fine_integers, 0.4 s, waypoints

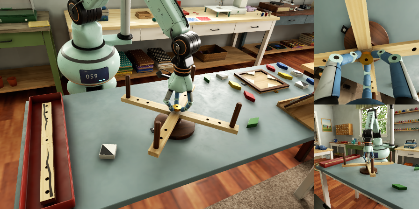R 510 245 877, 0 0 -100, -11 99 0, 28, tips 0 -23 145, 18 10 145, -18 13 146. Base. Camera 1099 -121 1371, -74 35 -58, 39 92 6
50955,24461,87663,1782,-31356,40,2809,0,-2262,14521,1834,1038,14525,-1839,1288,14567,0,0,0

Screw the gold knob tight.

51024,24366,87765,-11799,-29146,83,1314,0,-1268,14097,527,347,13901,-502,158,13784,-2,-3,-1
